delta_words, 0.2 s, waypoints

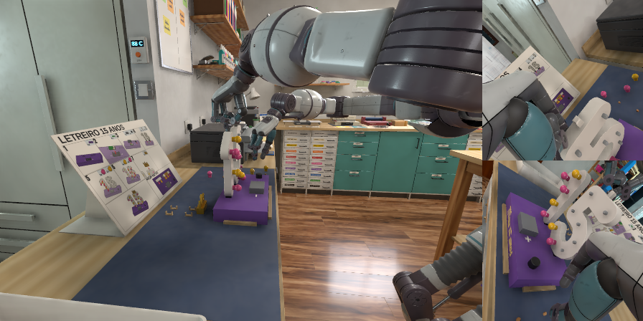R 73 234 915, -20 98 1, -67 -13 -73, 16, tips 21 32 154, 23 83 155, 8 54 93. L -42 105 751, -1 100 0, 85 1 -53, 0, tips 30 -54 100, 26 -60 154, 8 -55 93. Base. Camera 354, 0 27 96, 100 0 0

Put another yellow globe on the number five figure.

R left 15 down 17 away 49 tipnear 8 cw 6 tipright 14 close 1t500500500i500500500m500500500 L left 1 tipaway 0t500500500i500501500m500500500 B500500500
